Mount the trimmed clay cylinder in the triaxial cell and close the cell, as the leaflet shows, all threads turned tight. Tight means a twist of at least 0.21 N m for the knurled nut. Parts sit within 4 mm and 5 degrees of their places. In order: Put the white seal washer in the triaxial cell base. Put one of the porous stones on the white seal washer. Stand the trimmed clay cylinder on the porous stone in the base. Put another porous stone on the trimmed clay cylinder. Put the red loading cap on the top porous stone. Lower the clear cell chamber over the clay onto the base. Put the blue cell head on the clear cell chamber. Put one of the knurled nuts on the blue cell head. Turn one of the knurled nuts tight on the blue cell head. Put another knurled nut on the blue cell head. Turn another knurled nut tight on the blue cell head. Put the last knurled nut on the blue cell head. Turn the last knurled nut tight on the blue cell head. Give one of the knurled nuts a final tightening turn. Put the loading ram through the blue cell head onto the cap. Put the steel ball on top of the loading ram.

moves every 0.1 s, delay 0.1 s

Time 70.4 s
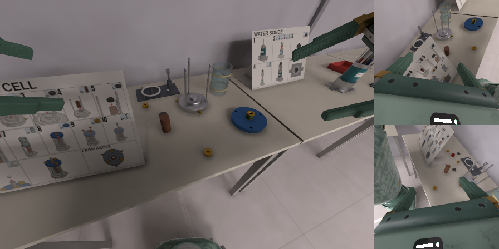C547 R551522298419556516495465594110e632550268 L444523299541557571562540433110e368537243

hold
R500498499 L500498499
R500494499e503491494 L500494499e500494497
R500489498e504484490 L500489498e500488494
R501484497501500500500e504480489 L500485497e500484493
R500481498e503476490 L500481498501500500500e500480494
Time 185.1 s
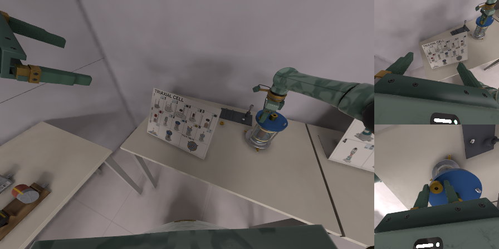C547 R598611368500600500548500588036e612541298 L443524321541557571562540433110e370537255

R500500500499443500500
R500500500500443501500
R500499500500443501500
R500500499499443500500e499503500
R500500499500443500500
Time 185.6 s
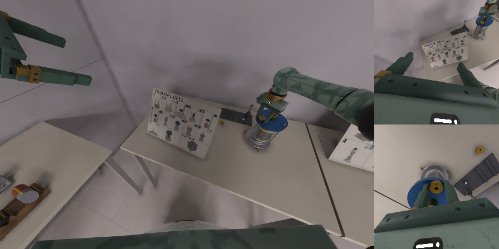C547 R598611368500600500444500583036e612545297 L443524321541557571562540433110e370537255

R500499500500443500500
R500500500499443500500
R500500500499443500500
R500500499500443500500
R500499499500442501500
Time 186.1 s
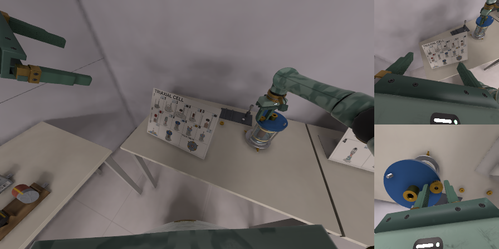C547 R598611368500600500403500476036e611548297 L443524321541557571562540433110e370537255

R501500499499442500500e499502500
R500500500500443500500
R499499500500443501500
R500499499499443500500
R500500500500443500500
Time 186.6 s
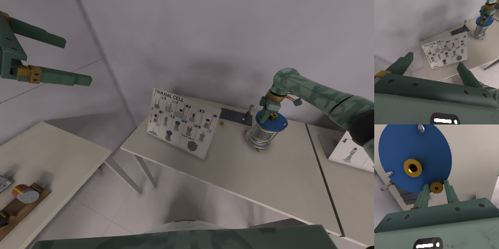C547 R598611368500600500478500402036e612550297 L443524321541557571562540433110e370537255

R500500500500443501500
R500500500500443500500
R500499500500443500500e500501500
R500500499500446500500
R500499500500461500500
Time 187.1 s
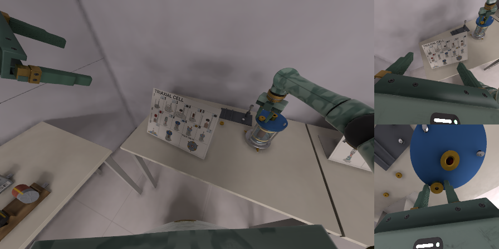C547 R598611368500600500577500437036e611552297 L443524321541557571562540433110e370537255

R500500500500477500464
R500500500500490500500
hold
R500499499500500500500
R500499499500504500500
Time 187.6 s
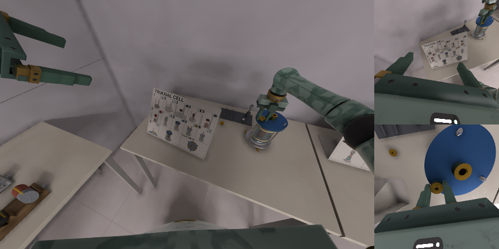C547 R598611368500600500596500473029e611553297 L443524321541557571562540433110e370537255

R500499499500525500500
R500499499500546500500
R500499500500555500500
R500499500501557500500
R500499500501557499500
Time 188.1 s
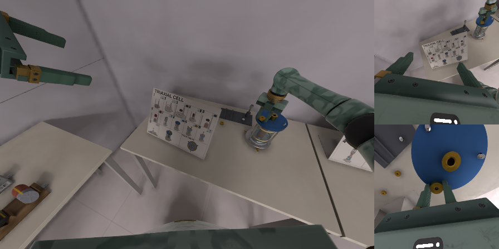C547 R598611368500600500565500424029e611552297 L443524321541557571562540433110e370537255

R500499500500557499500e500493501
R500499500500558500500
R500499500501558500500
R500499500501557499500
R500499500500557499500
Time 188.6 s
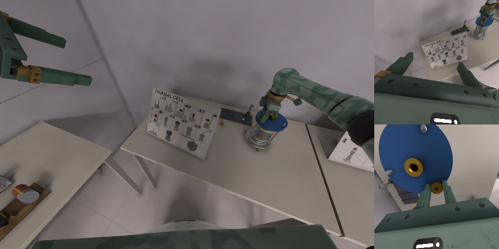C547 R598611368500600500461500408029e611550297 L443524321541557571562540433110e370537255

R500499500501557499500e501492501
R500499500501557499500
R500499500501557500500
R500499500501558500500
R500499500501558499500
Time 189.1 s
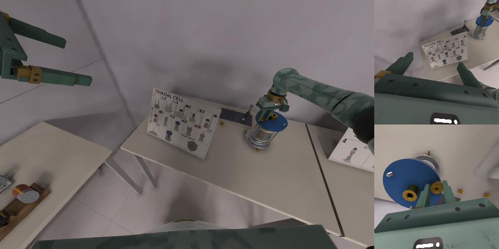C547 R598611368500600500400500493029e612547297 L443524321541557571562540433110e370537255

R500499500500557499500
R500499500500557499500
R500499500500557499500e499491502
R500499500500557499500
R501499500500557499500
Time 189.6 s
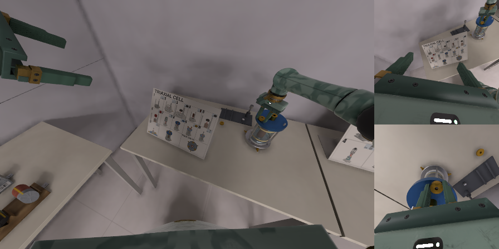C547 R597611368499600500449500586029e612544298 L443524321541557571562540433110e370537255

R501499500500557499500
R501499500500555499500
R501499500500540499500
R501498500500523499510
R500498500500510499507
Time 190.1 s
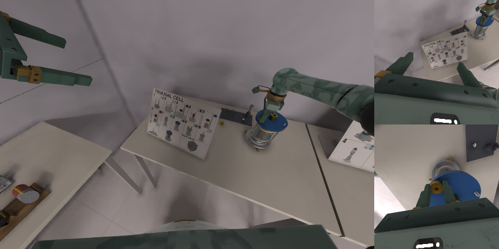C547 R598611368500600500544501590029e611542298 L443524321541557571562540433110e370537255

hold
R500500499
R500500499500496500500
R500500499500475501500
R500500500500453501500
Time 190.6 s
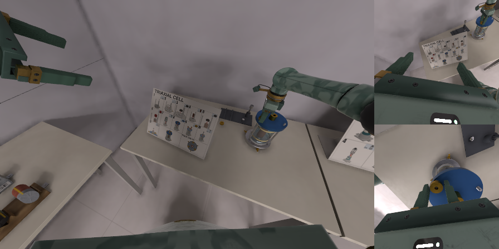C547 R598611368500600500550500587036e611541298 L443524321541557571562540433110e370537255

R500500500500445500500
R500500499500443500500e501502499
R501499499500443500500
R500499500500443500500
R500500500499443501500
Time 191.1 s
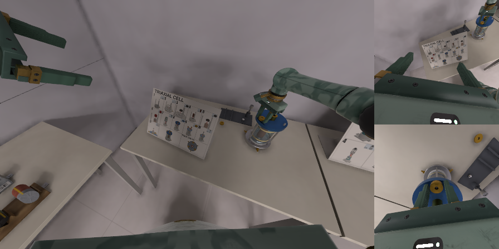C547 R598611368500600500463500593036e612544298 L443524321541557571562540433110e370537254

R500500500499443500500
R500500499500443500500
R500500499500442500500
R500500500499442500500
R499499500499443500500e498502502
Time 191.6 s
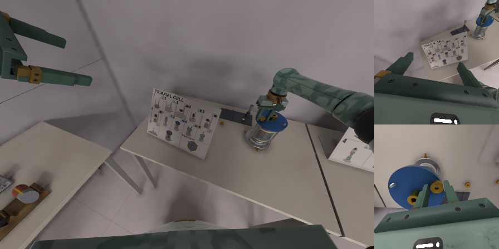C547 R598611368500600500400500498036e612547297 L443524321541557571562540433110e370537255

R500499500500443501500
R501500499500443501500
R501500499500443500500
R500499500500443500500
R499500500499443500500
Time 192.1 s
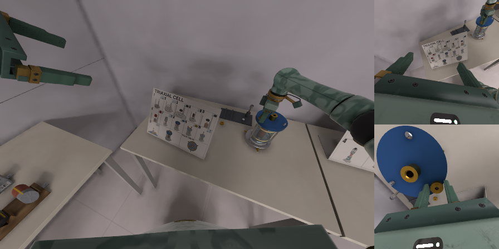C547 R598611368500600500448500415036e612550297 L443524321541557571562540433110e370537255

R499500500500443500500
R500500499500443500500e501502498
R501499499500443500500
R500499500500443500500
R499500500500446500500
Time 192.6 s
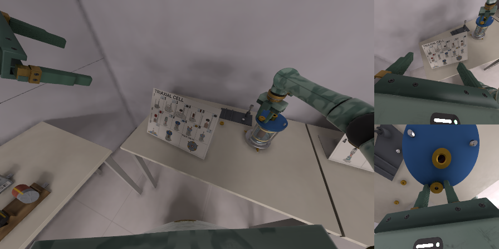C547 R598611368500600500561500421036e611552297 L443524321541557571562540433110e370537255

R499500500499460501500
R500499500500477500464
R501499499500490500500
R500500499
hold
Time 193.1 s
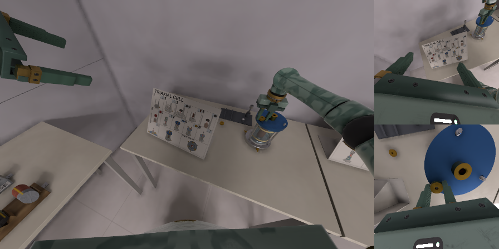C547 R598611368500600500596500473028e610554297 L443524321541557571562540433110e370537254

hold
hold
R500500500500525500500
R500500500501549500500
R500500499501556499500e503493500
R500500499500557499500
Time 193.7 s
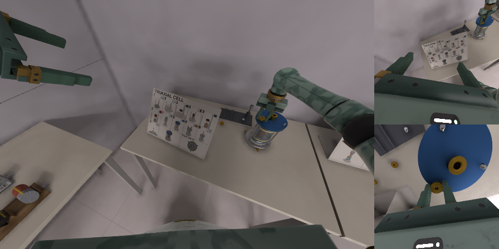C547 R598611368500600500586500449028e611553297 L443524321541557571562540433110e370537255

R500500500500558500500
R500499500501557500500
R500499500501557499500
R500499500500557499500
R500499500501557500500
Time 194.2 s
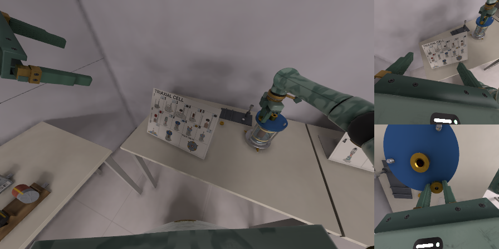C547 R598611368500600500494500400028e611550297 L443524321541557571562540433110e370537255

R500499500501558499500e501493501
R500499500501558499500
R500499500501557499500
R500499500501557499500
R500499500501557499500
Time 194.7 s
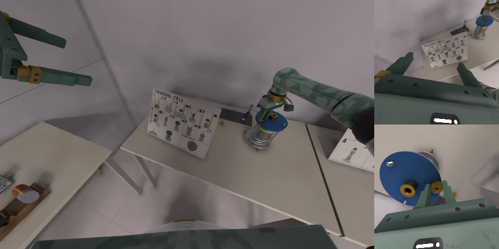C547 R598611368500600500404500472028e612548297 L443524321541557571562540433110e370537255

R500499500500557499500
R500499500500557499500e499492502
R500499500501558499500
R500499500500558499500
R501499500500557499500
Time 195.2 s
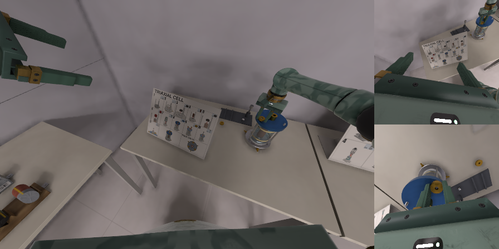C547 R597611368500600500432500573028e612545298 L443524321541557571562540433110e370537255

R501499500500557499500
R501499500500557499500
R501499500500554499500e499492501
R501499500500540499500
R501499500500523499510
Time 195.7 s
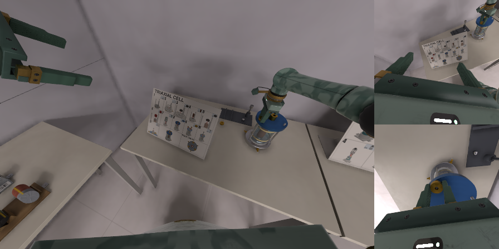C547 R598611368499600500533500595028e611542298 L443524321541557571562540433110e370537255

R500499500501510499508
hold
R500500499500500500500
R500500499500496500500
R500500499500475500500
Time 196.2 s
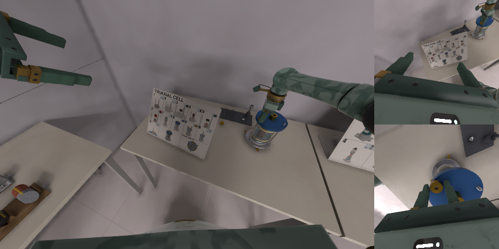C547 R598611368500600500552500585036e612541298 L443524321541557571562540433110e370537255

R500499500499453500500
R500499500499444500500
R500500500500443501500
R500500499500443501500
R500499499499443500500e499502501
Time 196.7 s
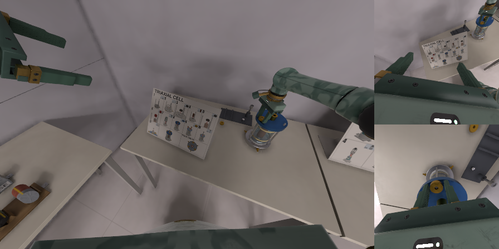C547 R598611368500600500474500596036e612544298 L443524321541557571562540433110e370537255

R500499500499443500500
R500499500500443500500
R500500499500443500500
R500500499499443501500
R500500500499443501500
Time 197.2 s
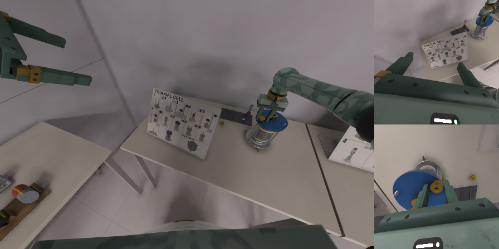C547 R598611368500600500402500520036e612546297 L443524321541557571562540433110e370537255

R500500500500443500500
R500499500500443500500
R500500499500443500500e500502500
R500500500500442501500
R500499500500442500500
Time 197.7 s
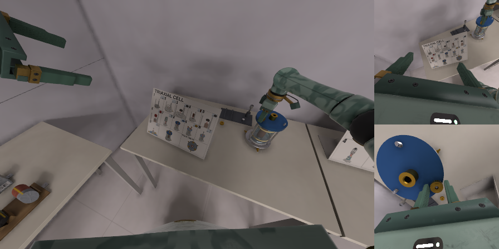C547 R598611368500600500438500421036e612549297 L443524321541557571562540433110e370537255

R500500499500443500500
R500500500500443500500
R500500500499443500500
R500499499499443500500
R500499500500443501500e501501498
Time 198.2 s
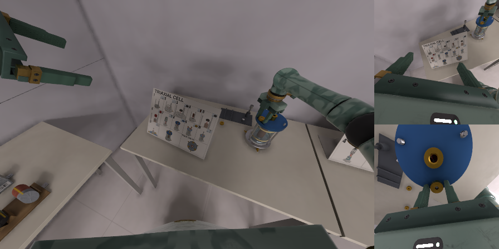C547 R598611368500600500533500406036e611552297 L443524321541557571562540433110e370537255

R500500500500446501500
R500500500500461500500
R500500499500477500464
R500499499500490500500
R500499500
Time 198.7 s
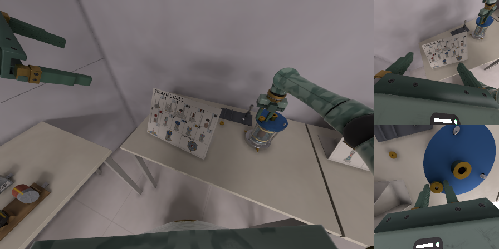C547 R598611368500600500595500468034e611553297 L443524321541557571562540433110e370537255

R500499500500500500500
R500499500500504500500
R500499500500525500500
R500499500501546500500
R500499500501555499500
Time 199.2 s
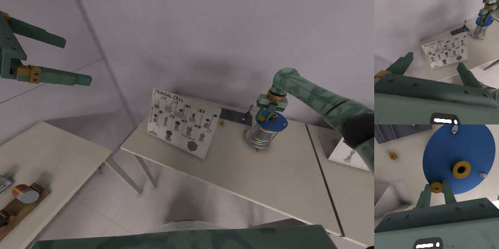C547 R598611368500600500591500458029e611553297 L443524321541557571562540433110e370537255

R500499500500557499500
R500499500500558500500
R500499500500557499500e501491500
R500499500500557499500
R500499500500557499500
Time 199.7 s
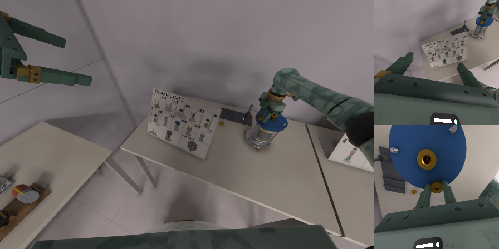C547 R598611368500600500505500400029e611551297 L443524321541557571562540433110e370537255

R500499500501557499500
R500499500501558500500
R500499500501558500500
R500499500501557499500
R500499500501557499500
